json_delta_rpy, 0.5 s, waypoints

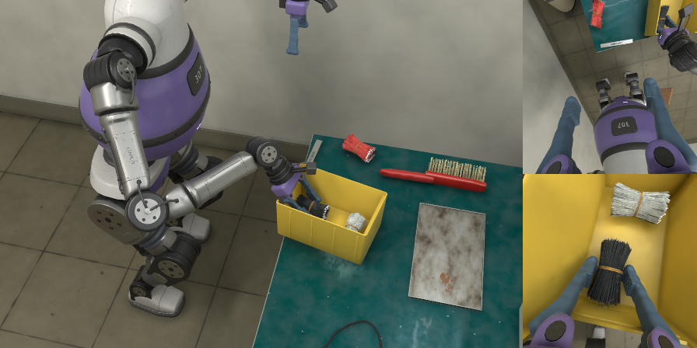R 538 -254 36, 60 -2 -80, -22 -97 -13, 40. L 445 -9 382, 0 0 -100, 0 -100 0, 100. Camera 716 -1419 1423, -17 66 -73, 97 24 -1

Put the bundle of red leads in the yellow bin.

{"right": {"position": {"x": -0.1, "y": 0.2, "z": 25.3}, "grip": 0.51}, "left": {"position": {"x": -8.0, "y": 20.1, "z": 5.5}}}
